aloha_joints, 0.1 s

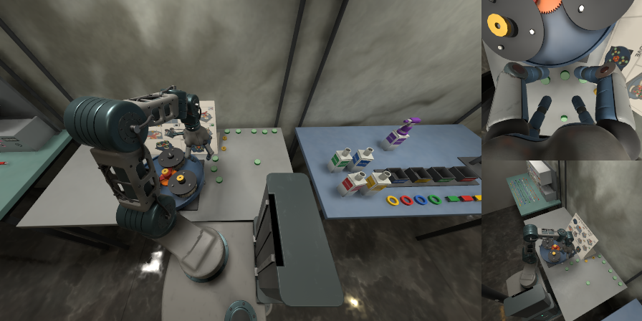R joints 29 73 9 113 0 59 21, 130 -411 164, 0 1 -100, -56 -83 -1, 68, tips 0 -44 157, 43 0 157, 0 43 158, -43 0 157. Torso joints 579. Base. Head -90 52. Camera -60 87 744, 0 -62 -79, -100 0 0
[0.512, 1.282, 0.154, 1.964, 0.003, 1.029, 0.365, 0.42, 0.000, -0.044, 0.157, 0.043, 0.000, 0.157, 0.000, 0.043, 0.158, -0.043, 0.000, 0.157, 0.579, 0.000, 0.000, 0.000, -1.569, 0.906]

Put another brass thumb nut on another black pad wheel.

[0.576, 1.238, 0.198, 1.916, 0.000, 1.026, 0.041, 0.42, 0.000, -0.044, 0.157, 0.043, 0.000, 0.157, 0.000, 0.043, 0.157, -0.044, 0.000, 0.157, 0.579, 0.000, 0.000, 0.000, -1.567, 0.906]
